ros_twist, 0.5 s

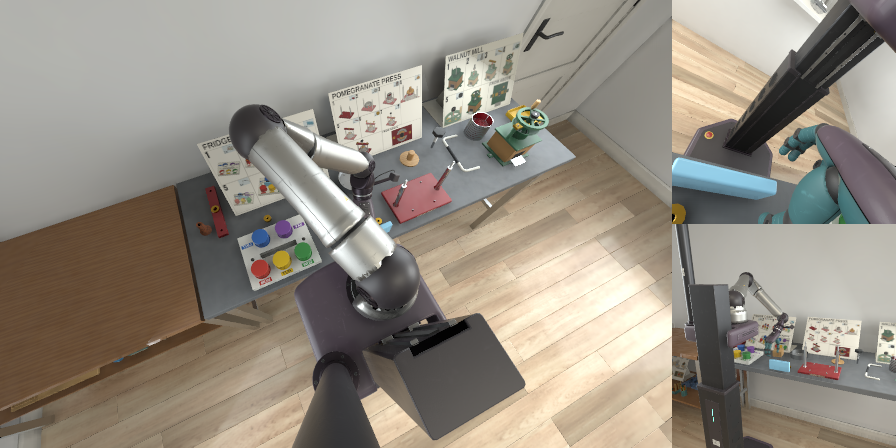R 287 -109 114, 0 1 -100, -96 28 0, 70, tips 16 4 124, 23 89 125, 7 90 126, -10 40 67, -21 40 59. Base. Camera -1 130 905, 39 -17 -90, -40 -92 0

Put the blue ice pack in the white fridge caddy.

twist: {linear: {x: -0.006, y: -0.049, z: -0.012}, angular: {x: 0.00, y: 0.01, z: 0.19}}
gripper: {position: 0.070}
thumb: {thumb_x: 0.000, thumb_y: 0.000, thumb_z: 0.000}
index: {index_x: 0.000, index_y: 0.000, index_z: 0.000}
middle: {middle_x: 0.000, middle_y: 0.000, middle_z: 0.000}
ring: {ring_x: 0.000, ring_y: 0.000, ring_z: 0.000}
little: {little_x: 0.000, little_y: 0.000, little_z: 0.000}
cmd_vel: {linear: {x: 0.000, y: 0.000}, angular: {z: 0.000}}
